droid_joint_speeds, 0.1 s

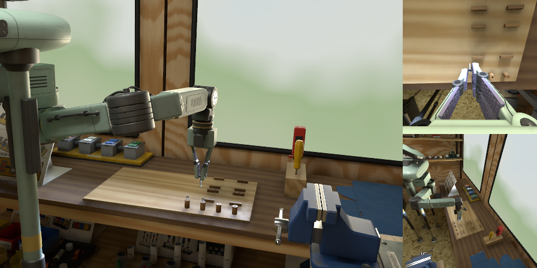R joints 97 104 -88 106 -76 88 -8, 580 -326 110, 0 0 -100, 30 -96 0, 8. Torso joints 616. Base. Camera -422 -911 529, 84 49 -24, 52 -86 4

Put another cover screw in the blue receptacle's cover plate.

[-0.32, 0.08, 0.05, 0.28, 0.08, -0.06, 0.60, 1.00, 0.000, 0.000, 0.000, 0.00]
